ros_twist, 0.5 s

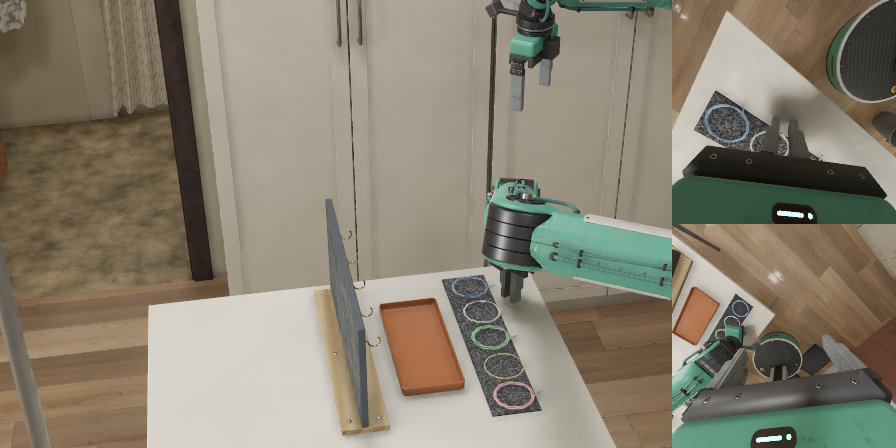R 681 -198 1203, 0 0 -100, 0 -100 0, 110. L 619 -9 879, 0 0 -100, -93 36 0, 13. Camera -79 1574 2133, 48 -70 -54, -84 -54 -4

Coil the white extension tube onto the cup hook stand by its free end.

right_twist: {linear: {x: 0.000, y: 0.000, z: 0.000}, angular: {x: 0.00, y: 0.00, z: 0.00}}
right_gripper: {position: 0.110}
left_twist: {linear: {x: 0.003, y: 0.012, z: -0.015}, angular: {x: 0.00, y: 0.00, z: 0.00}}
left_gripper: {position: 0.013}
